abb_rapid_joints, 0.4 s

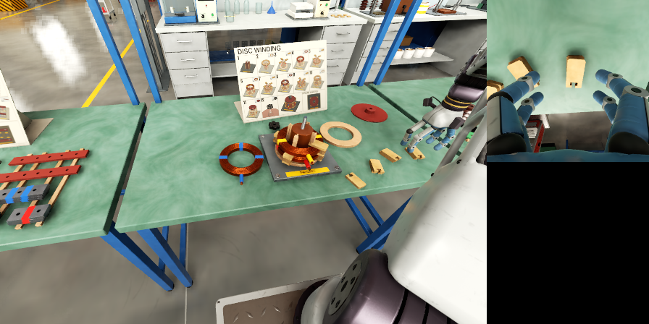R joints 51 50 72 0 59 42, 715 -537 907, -1 1 -100, -6 -100 0, 81, tips 19 -49 147, 18 49 147, -18 49 147, -18 -49 147. Torso joints 402. Base. Camera 294 176 1374, 68 -12 -72, -17 -99 0
MoveAbsJ [51.2,49.9,72.0,-0.4,58.7,42.5], vmax, fine, tool0;
g_MoveTo 81.4;
Set_thumb [18.5,-48.7,146.8];
Set_index [18.4,48.7,146.8];
Set_middle [-18.4,49.0,146.8];
Set_ring [-18.4,-48.9,146.8];
Set_torso [401.6];
Set_base [0.0,0.0,0.0];

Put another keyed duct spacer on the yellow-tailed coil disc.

MoveAbsJ [52.0,51.4,70.3,0.0,58.6,48.0], vmax, fine, tool0;
g_MoveTo 81.6;
Set_thumb [18.5,-48.9,146.8];
Set_index [18.4,48.5,146.7];
Set_middle [-18.4,49.4,146.8];
Set_ring [-18.4,-49.2,146.8];
Set_base [0.0,-0.2,0.0];
